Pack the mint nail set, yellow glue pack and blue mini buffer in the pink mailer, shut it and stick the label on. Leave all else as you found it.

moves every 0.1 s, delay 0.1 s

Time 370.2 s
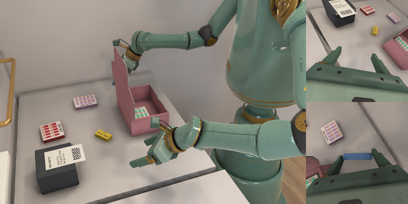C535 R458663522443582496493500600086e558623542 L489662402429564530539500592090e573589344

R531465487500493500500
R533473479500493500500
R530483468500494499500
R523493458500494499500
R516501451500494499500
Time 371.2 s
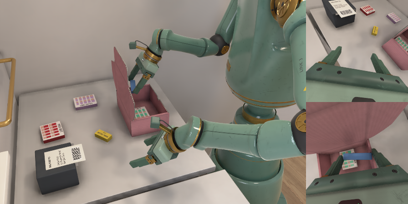C535 R478654483446582483470500595086e568628529 L489662402429564530539500592090e573589344

R504506469500496500500
R503503482500497500500
hold
hold
hold
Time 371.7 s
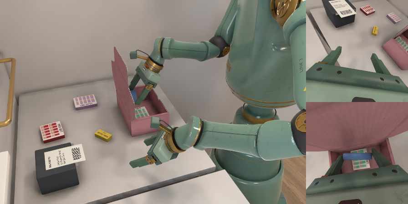C535 R480656471447582480465500594086e567627523 L489662402429564530539500592090e573589344

hold
R501507501e499500506
R501515501
R501522501
R501527501
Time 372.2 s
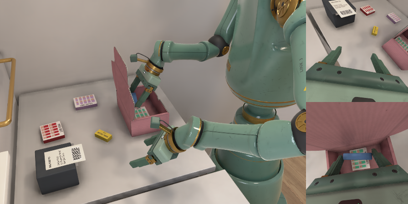C535 R480660471447582480465500594086e567627524 L489662402429564530539500592090e573589344

R501526501
R501522501
R501516500
R501511500
R500507500
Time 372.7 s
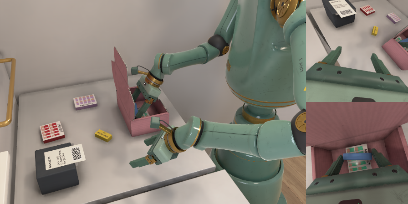C535 R480672472447582480465500594086e567627526 L489662402429564530539500592090e573589344

R500505501
hold
hold
hold
R500500500500500500514
hold
